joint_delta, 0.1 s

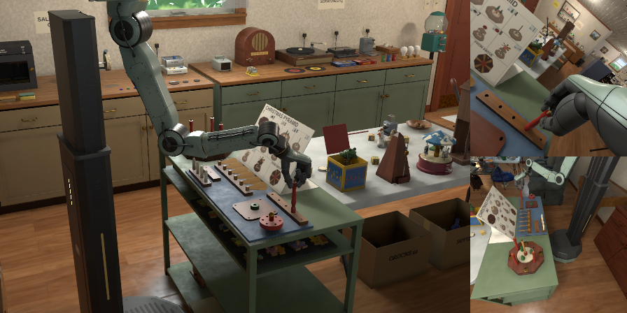R joints 45 15 91 28 -76 -44, 558 -316 951, 7 0 -100, 100 0 7, 9, tips 20 39 149, 31 69 150, 8 65 151, -13 48 80. Torso joints 786. Base. Camera -529 -1707 1772, 47 79 -38, 86 -51 1

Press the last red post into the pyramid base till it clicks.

R500501508499491505491t501517495i498495497m500494496r500500496 B500500500
